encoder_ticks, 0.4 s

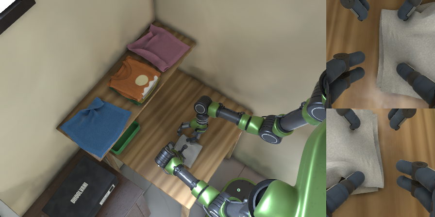R joints -7 10 75 26 -97 -12, 542 -51 843, 40 53 -75, 88 0 47, 40, tips 0 -30 145, 12 28 146, -12 28 147. L joints -9 10 75 26 -96 -9, 539 35 842, 40 -53 -75, -88 0 -47, 40, tips 0 30 145, 12 -28 146, -12 -28 147. Torso joints 738. Base. Camera 204 497 2493, 29 -34 -90, -81 -58 -4
1972,2156,2899,2342,942,1916,40,0,-30,145,12,28,146,-12,28,147,1945,2156,2898,2347,956,1945,40,0,30,145,12,-28,146,-12,-28,147,738,0,0,2048

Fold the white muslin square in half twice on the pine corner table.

1968,2158,2876,2342,963,1911,41,0,-30,146,12,28,146,-12,28,147,1934,2160,2874,2348,978,1945,41,0,29,145,12,-28,146,-12,-28,146,738,0,0,2048
